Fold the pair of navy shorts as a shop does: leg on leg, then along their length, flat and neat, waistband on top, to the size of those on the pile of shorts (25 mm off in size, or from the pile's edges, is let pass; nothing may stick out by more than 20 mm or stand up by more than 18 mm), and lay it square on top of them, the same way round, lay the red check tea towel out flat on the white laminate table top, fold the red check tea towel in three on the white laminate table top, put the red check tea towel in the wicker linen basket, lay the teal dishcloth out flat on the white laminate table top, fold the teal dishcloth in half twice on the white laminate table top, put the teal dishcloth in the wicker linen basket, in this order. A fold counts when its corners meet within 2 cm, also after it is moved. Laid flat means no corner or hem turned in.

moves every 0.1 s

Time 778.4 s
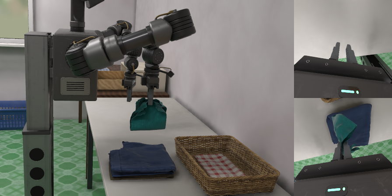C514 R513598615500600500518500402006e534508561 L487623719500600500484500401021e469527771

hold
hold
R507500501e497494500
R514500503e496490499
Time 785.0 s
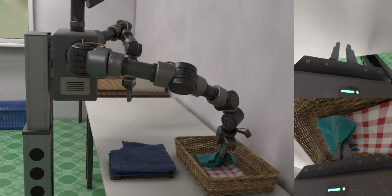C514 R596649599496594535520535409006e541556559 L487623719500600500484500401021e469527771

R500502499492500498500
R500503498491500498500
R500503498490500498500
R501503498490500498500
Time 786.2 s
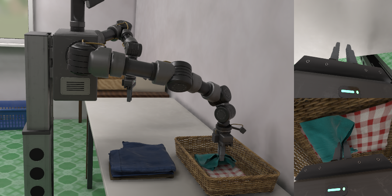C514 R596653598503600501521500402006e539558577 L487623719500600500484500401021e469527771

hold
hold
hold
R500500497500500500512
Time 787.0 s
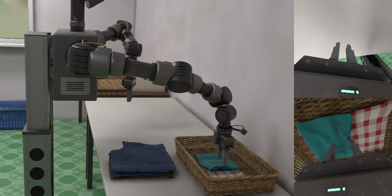C514 R597653594503600500521500402052e540558575 L487623719500600500484500401021e469527771

R503502486500500500518
R503502486
R503501486
R503500485
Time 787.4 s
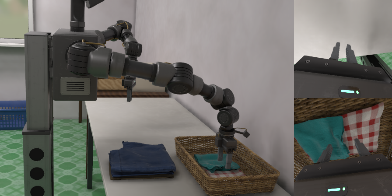C514 R598654589503600500521500402070e540559572 L487623719500600500484500401021e469527771

R503498483500500500495
R503493481
R502488481500500500493
R500484484
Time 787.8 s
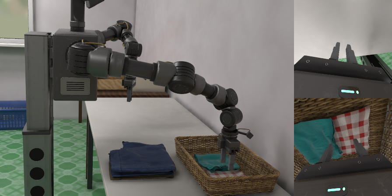C514 R599652581503600500521500402063e541556566 L487623719500600500484500401021e469527771

R498482488
R495481491
R492480492500500500497
R491478494
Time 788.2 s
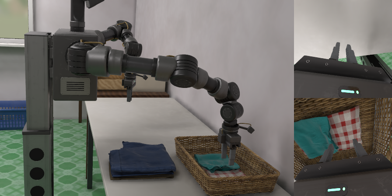C514 R597644577504600500521500402060e541548556 L487623719500600500484500401021e469527771

R490479495
R493486497
hold
hold
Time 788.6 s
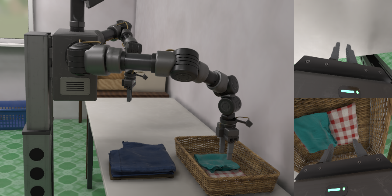C514 R594638575504600501522500402060e541542551 L486623719500600500484500401021e469527771

hold
R500500500
R500500500500501500500
R500500499501504500500
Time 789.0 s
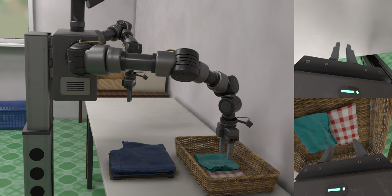C514 R595638575503600501521500402060e541542551 L487623719500600500484500401021e469527771

R500500499501507501497
R500500498501510501500
R500501498501512501500
R500501497501513501500
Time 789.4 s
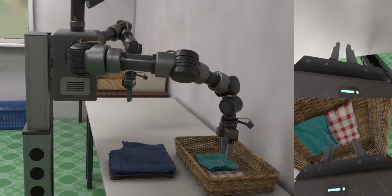C514 R595638575503600502510501400057e541544550 L487623719500600500484500401021e469527771

R500501498501514501500
R500501498502515500500
R500502497502516500496
R500502497502516501500
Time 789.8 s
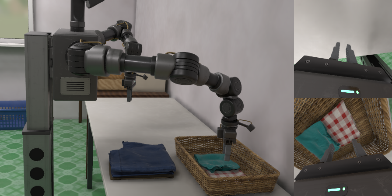C514 R595638573502600504486504401057e540545548 L487623719500600500484500401021e469527771

R500502498502517501494
R500502498502518501500
R500502497502519501500
R500503497502519502500
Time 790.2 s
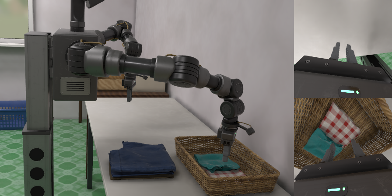C514 R595639572502600506460506409051e540548546 L487623719500600500484500401021e469527771

R500503498502518502497
R500503499503518502500
R500503499503518503500
R499504498503518504500
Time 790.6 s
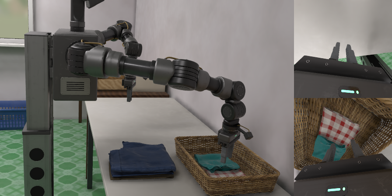C514 R595641572501600510437508423048e540551546 L487623719500600500484500401021e469527771

R499504499504518504497
R500504499504518503500
R500505498503517503500
R500505499503516504500
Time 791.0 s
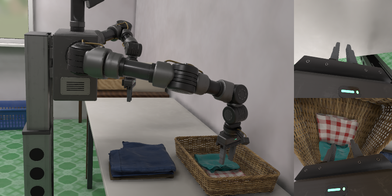C514 R595643571499599515418508443045e539554545 L487623719500600500484500401021e469527771

R500504499504516504497
R500504500503515503500
R500504499503514502500
R500504499503512502500
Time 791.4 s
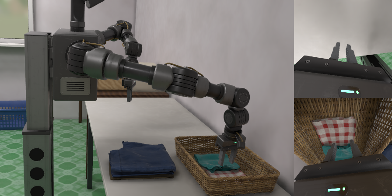C514 R595645571498598520407506463042e539557545 L487623719500600500484500401021e469527771

R500505499503512503500
R500504500502510503500
R500503500501509502497
R500501500501505501500
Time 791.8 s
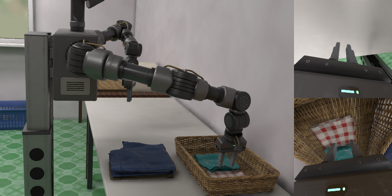C514 R595646571498597524403503478042e539559545 L487623719500600500484500401021e469527771

hold
hold
hold
hold
hold
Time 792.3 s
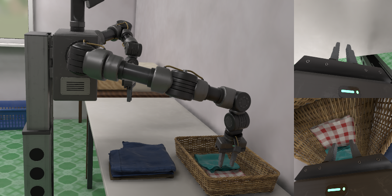C514 R595646571498597524402503479039e539560545 L487623719500600500484500401021e469527771

R499501506499500499500
R499501513
R498502519499500500500
R498502524498500500500
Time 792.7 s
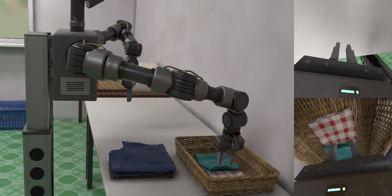C514 R594647576498597523402503479039e539560546 L486623719500600500484500401021e469527771

R497503527497500499500
R497502528
R498502527498500500500
R498502525498500500500
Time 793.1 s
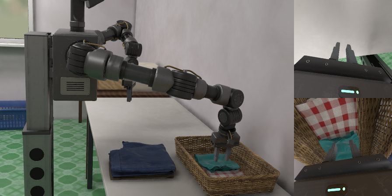C514 R594648588499598519402503479039e540561554 L486623719500600500484500401021e469527771

R498502521498500499500
R498501516
R499500508
R500500502
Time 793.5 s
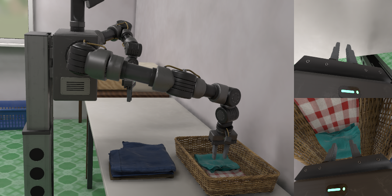C514 R593649594500598518402504479039e540561558 L486623719500600500484500401021e469527771

hold
hold
R498500498500503500500
R496499496501507499500
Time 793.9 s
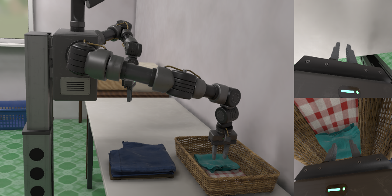C514 R593649593500598518402504482039e540562558 L487623719500600500484500401021e469527771

R494498493501509498500
R493498491502511498500
R493499490503512498500
R493499491503513498500
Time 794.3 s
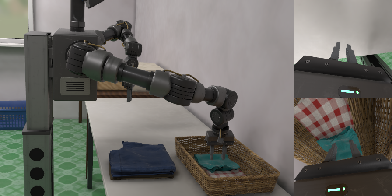C514 R590648590507598521400507499039e538564544 L487623719500600500484500401021e469527771

R493499491502513498500
R493498490503514498500
R493499490504514499500
R492500490506514500500
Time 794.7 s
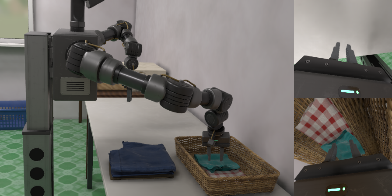C514 R587648586514596523402509520039e534566532 L486623719500600500484500401021e469527771

R492501491507514500500
R493501491507513500500
R493502492507512501500
R494502492507512501500
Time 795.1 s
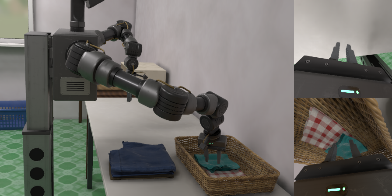C514 R584648582518594530408505539039e528570522 L486623719500600500484500401021e469527771

R495502493507511501500
R496502494506510501500
R496502495505508501500
R497502496504507500500
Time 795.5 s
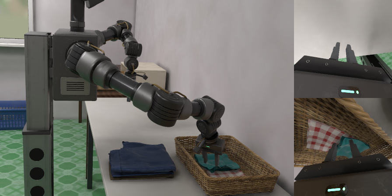C514 R582649580522591535414501552039e524573515 L487623719500600500484500401021e469527771

R498501498503504500500
R499500499
R500499500500500500500
hold
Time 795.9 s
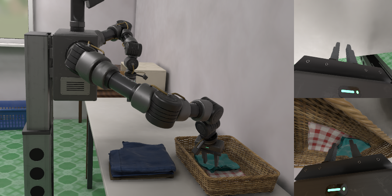C514 R582649579523591536416500554039e522574513 L487623719500600500484500401021e469527771

R500500500 B501500500
B508500500
B519500500
B524500500
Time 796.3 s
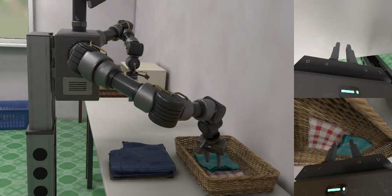C514 R586648580523590536416500554039e526574514 L491623720501600500484500401021e473527771

B518500500
hold
hold
hold
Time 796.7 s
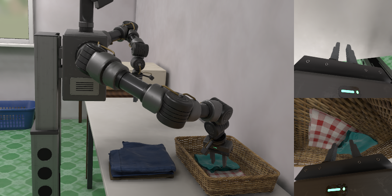C514 R590649581523591536416500554039e531574515 L494623721500600500484500401021e477527772

hold
hold
hold
hold
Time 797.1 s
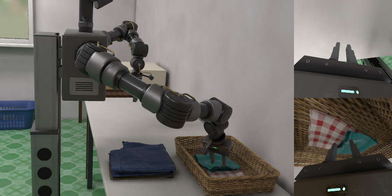C514 R590650581522591536416500554039e530574515 L495623721500600500484500401021e477527772

hold
hold
hold
hold
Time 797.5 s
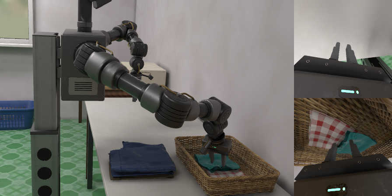C514 R589649581523591536416500554039e530574515 L494623720500600500484500401021e477527772

hold
hold
hold
hold
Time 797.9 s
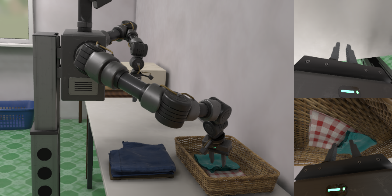C514 R590649581523591536416500554039e530574515 L494623720500600500484500401021e477527772

R501499501500497499500
R501498502500493498500
R501497502500491498500
R501497502499491498500
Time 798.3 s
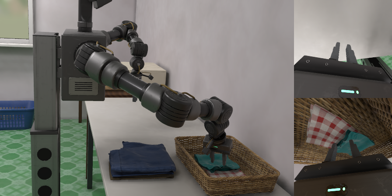C514 R590648582521590538411502545039e531573515 L494623721500600500484500401021e477527772

R502497502499490498500
R502497503500489498500
R502497503500489497500
R502497503500489497500
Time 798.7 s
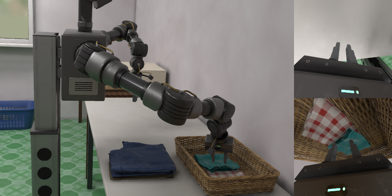C514 R591647582519590540406506532039e532572516 L495623721500600500484500401021e477527772

R502497503499488497500
R502497503499487497500
R502497503499486497500
R503497503500486497500
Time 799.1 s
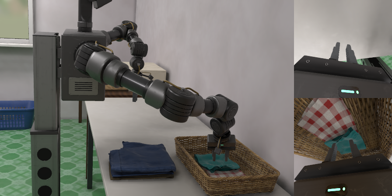C514 R592646584515590542401510514039e534570519 L494623721500600500484500401021e477527772

R503497502500486497500
R502498502499485496500
R502498503499484496500
R502498503500484496500
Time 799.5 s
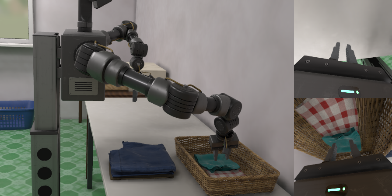C514 R593645585509589544402516488039e536568522 L494623721500600500484500401021e477527772

R503498502500484496500
R503498502499484496500
R502499502499484496500
R503499502499484496500
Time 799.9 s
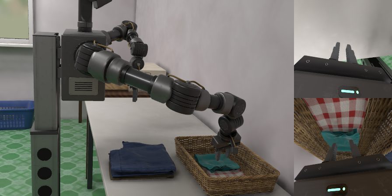C514 R594644586504589545409522465039e539566526 L494623721500600500484500401021e477527772

R503500502500484495500
R503500502501484494500
R504500502503484492500
R504500502504484491500
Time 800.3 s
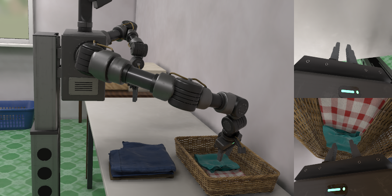C514 R596644587502588547420530447039e541564529 L494623721500600500484500401021e477527772

R504501502505484490500
R505501502505484490500
R504502502505484490500
R504502503504485490500
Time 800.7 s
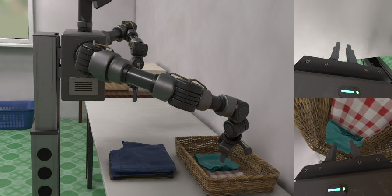C514 R598645588502584554443546432039e541564529 L494623721500600500484500401021e477527772

R504503502504485490500
R504503502505485491500
R504503502505485491500
R503503502504485490500
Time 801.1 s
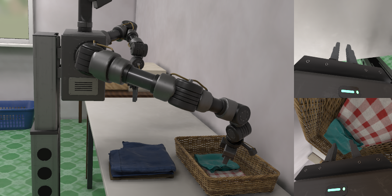C514 R599646589501580560467557425039e541565532 L494623721500600500484500401021e477527772

R503503502504485490500
R502503501504485491497
R502503502505486491497
R502504502505487492500
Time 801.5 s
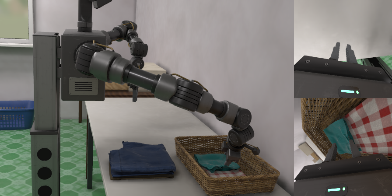C514 R600648589498576565492565424039e542566535 L494623721500600500484500401021e477527772

R502504501504489493497
R501504501503491494497
R501504501502495497497
R501505501502498499500
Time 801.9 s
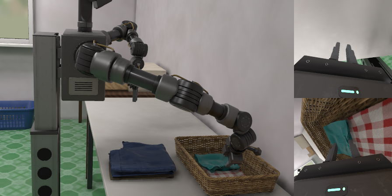C514 R601649590496574567504568426036e543568539 L494623721500600500484500401021e477527772

R501505502502500500500
R500506501502500500500
R501505501502500500500
R501505500502500500500
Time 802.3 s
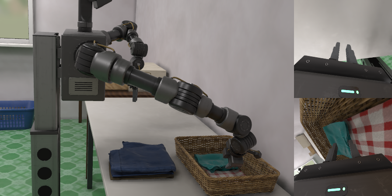C514 R601652590496571570505570429036e543570541 L494623720500600500484500401021e477527772

R500505501
R500506501501500500500
R500505501502500500500
R501504500
